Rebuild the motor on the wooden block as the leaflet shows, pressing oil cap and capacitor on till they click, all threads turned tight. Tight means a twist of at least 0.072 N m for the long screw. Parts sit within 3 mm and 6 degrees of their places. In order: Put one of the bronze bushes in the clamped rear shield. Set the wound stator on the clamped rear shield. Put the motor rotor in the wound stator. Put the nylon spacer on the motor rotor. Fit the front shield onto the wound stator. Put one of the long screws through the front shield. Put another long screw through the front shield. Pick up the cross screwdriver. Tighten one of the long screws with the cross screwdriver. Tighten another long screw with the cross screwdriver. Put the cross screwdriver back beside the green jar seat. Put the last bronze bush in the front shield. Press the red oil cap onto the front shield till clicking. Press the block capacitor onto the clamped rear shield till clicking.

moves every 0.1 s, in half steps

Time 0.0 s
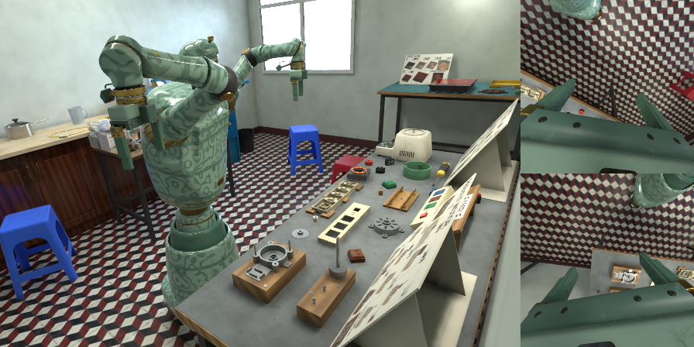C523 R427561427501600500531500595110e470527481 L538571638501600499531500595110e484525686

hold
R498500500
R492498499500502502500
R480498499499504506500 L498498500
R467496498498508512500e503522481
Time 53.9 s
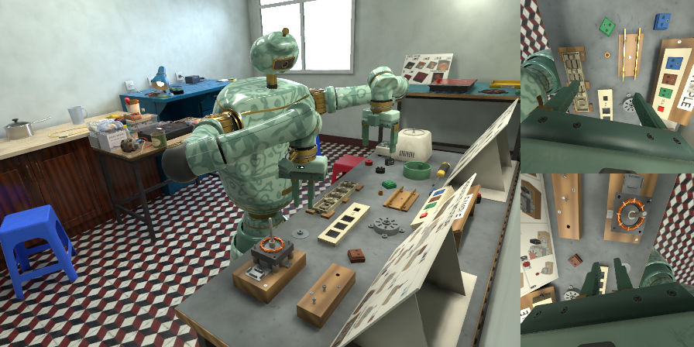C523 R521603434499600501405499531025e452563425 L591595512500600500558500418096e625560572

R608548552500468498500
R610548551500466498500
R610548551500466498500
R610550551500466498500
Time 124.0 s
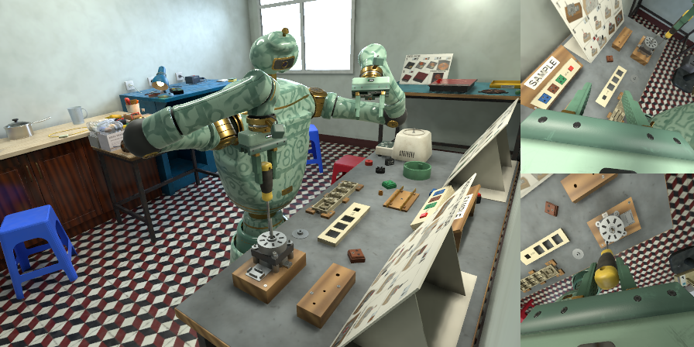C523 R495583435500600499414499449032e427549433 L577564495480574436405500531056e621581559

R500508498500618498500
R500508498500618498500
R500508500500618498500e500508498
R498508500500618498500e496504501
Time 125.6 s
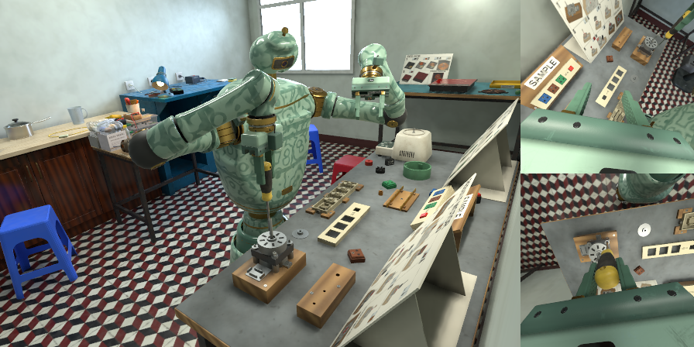C523 R495583435499600499556501583032e429555431 L577564495480574436405500531056e621581559

R498500500502494500500
R498492500502484500500
R498490500502462500500
R498494502500438500500
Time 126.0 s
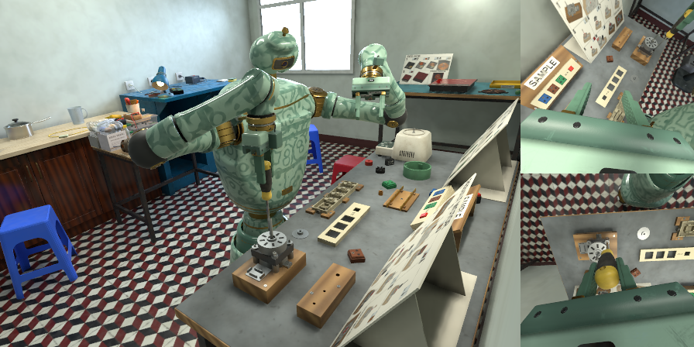C523 R495582435500600500549500587032e429555431 L577564495480574436405500531056e621581559

R500498502500412502500
R500498500500392502500
R500498500500384502500
R498498500500382500500
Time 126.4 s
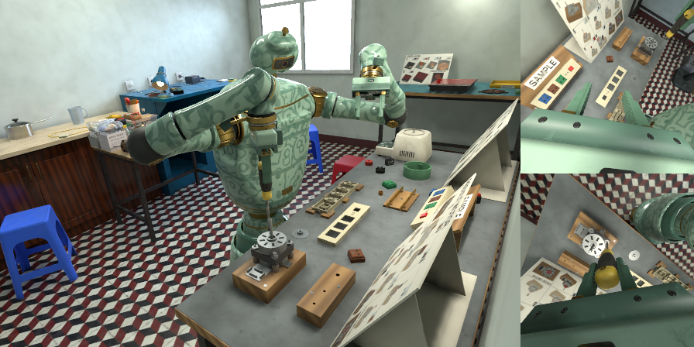C523 R495582435499600500472500596032e429553432 L577564495480574436405500531056e621581559

R498498500500382500500
R500500500500382502500e497482506
R500498500500382502500
R500498500500380502500
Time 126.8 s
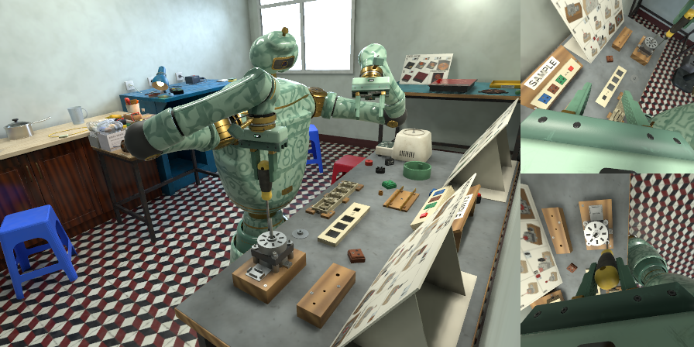C523 R495582435499600499413500550032e428550433 L577564495480574436405500531056e621581559

R498498500500380502500
R498498502502380502500
R500498502502380500500
R500500500502384500500
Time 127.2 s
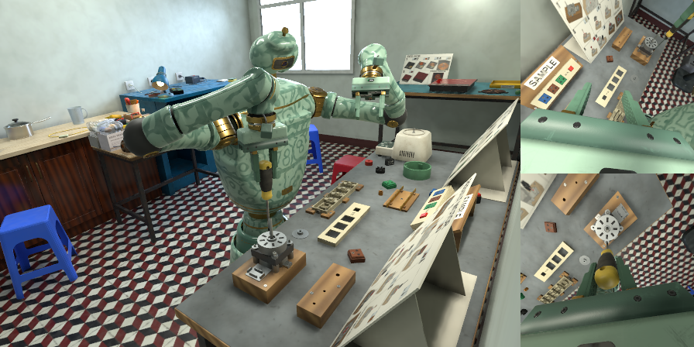C523 R495582435500600500411499455032e427548433 L577564495480574436405500531056e621581559

R498500500500400500500
R500498500500424500500
R500498502500458502500
R500498502500484502500
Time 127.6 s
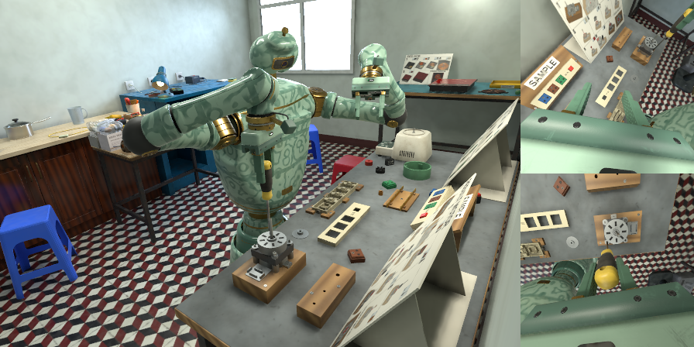C523 R495582435500600500449499414032e427548434 L577564495480574436405500531056e621581559

hold
hold
hold
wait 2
R498500502500498498500
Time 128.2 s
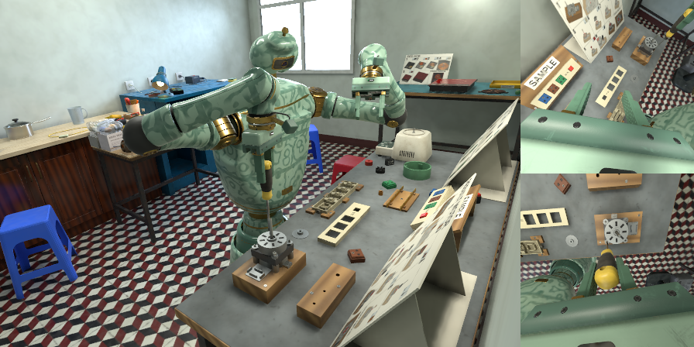C523 R495582435500600499450499413032e427548434 L577564495480574436405500531056e621581559

R496502503500496498500
R496506503
R498512502500504500500
R500510500500530500500
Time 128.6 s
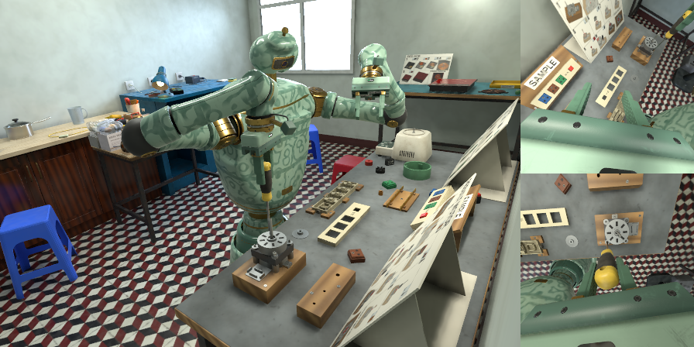C523 R495583436501600499449499414032e426549434 L577564495480574436405500531056e621581559

R500508500500558500500
R500508500502588500500
R500508500502608500500e502506498
R498508500502616500500e498508498
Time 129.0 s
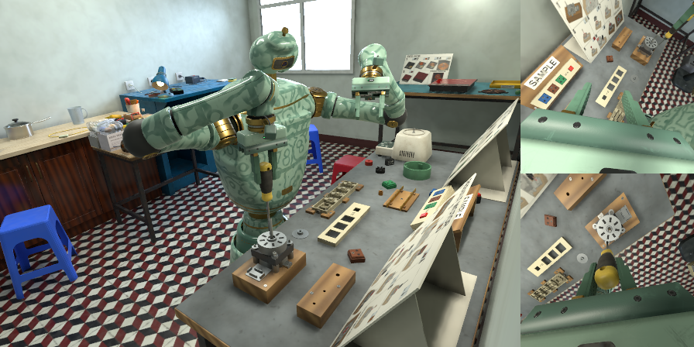C523 R495583435500600499406500465032e427549433 L577564495480574436405500531056e621581559

R498508500500618498500e498510498
R498508500502618500500e500508498
R500508500502618500500
R500508500502618500500
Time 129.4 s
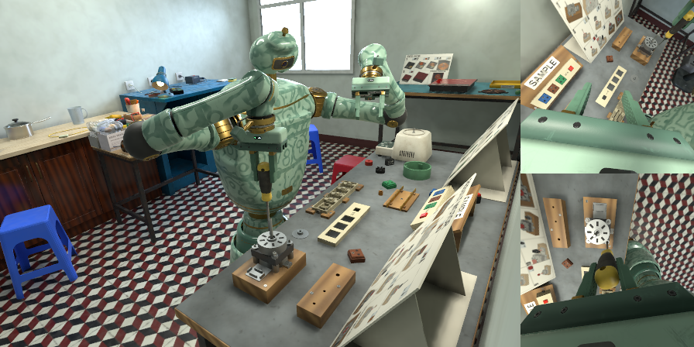C523 R495583435500600499408501538032e427550433 L577564495480574436405500531056e621581559

R498508500502618500500
R498508500502620498500
R498508502502618498500
R500508502502600500500
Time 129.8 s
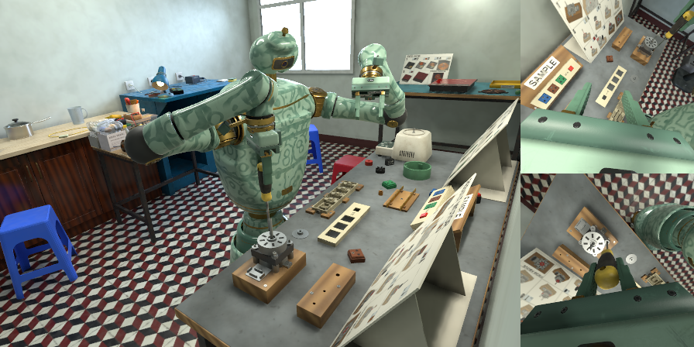C523 R495583435501600499477501597032e427553432 L577564495480574436405500531056e621581559

R500508500502578500500
R500508500502546500500
R498508500
R498508500502506500500
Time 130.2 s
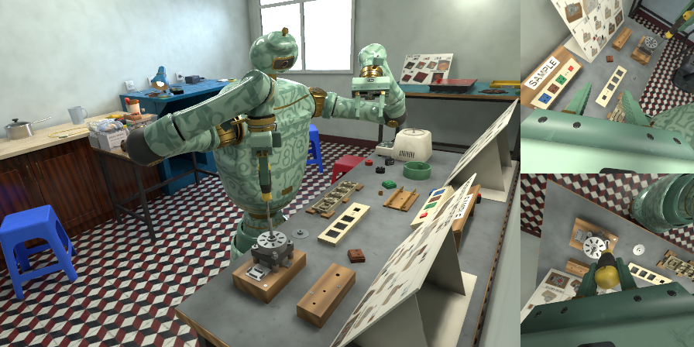C523 R495583435500600499503501600032e428554432 L577564495480574436405500531056e621581559

hold
hold
R500500500502496500500
R500490500502486502500
R498484502502468502500
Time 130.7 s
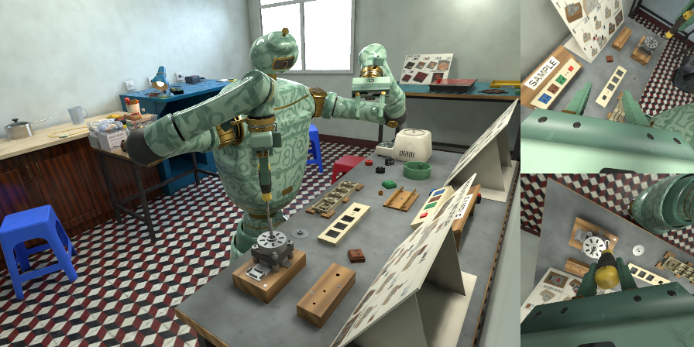C523 R495583435500600500499500600032e428553432 L577564495480574436405500531056e621581559

R498482502500450500500
R498482502500430500500
R500484500500414500500
R500484500500406500500
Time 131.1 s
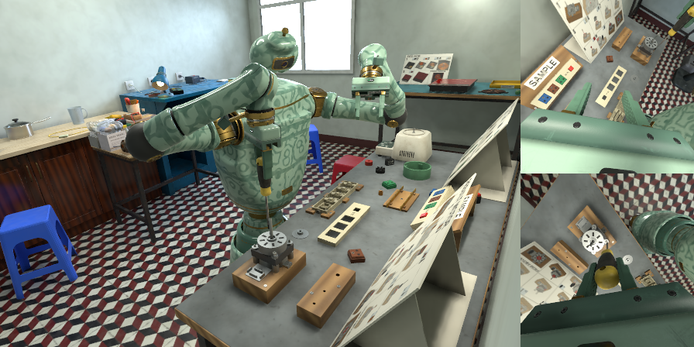C523 R495579435500600500460500592032e428551432 L577564495480574436405500531056e621581559

R502484500498404500500e499478506
R507486493498404500500
R514490486500404502500
R518492481500404502500
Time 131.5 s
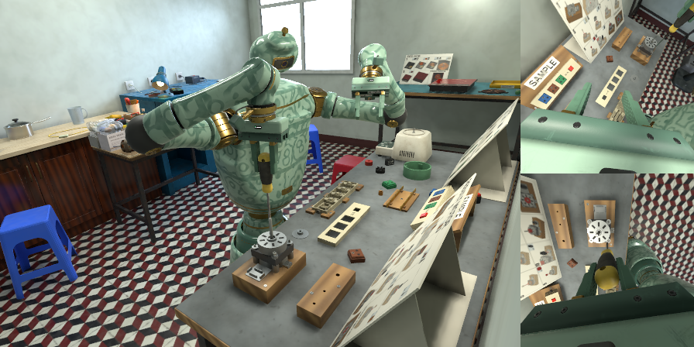C523 R497577434500600500406500535032e429546433 L577564495480574436405500531056e621581559

R518492481500404500500
R516490482500404500500
R515492480498404500500
R511494476498404500500
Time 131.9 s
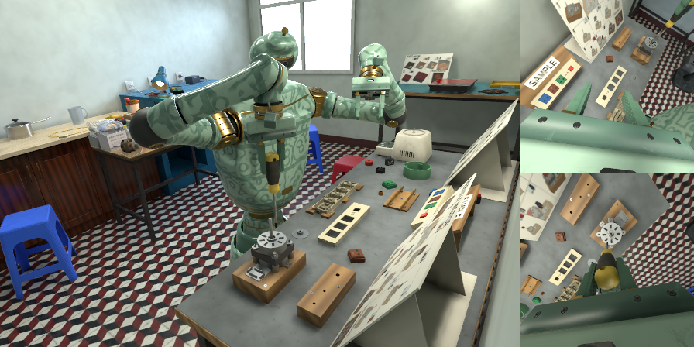C523 R500575429500600500406500466032e432543433 L577564495480574436405500531056e621581559

R504496471500404500500
R498498468500402500500
R497500466500402502500
R499498466500404502500
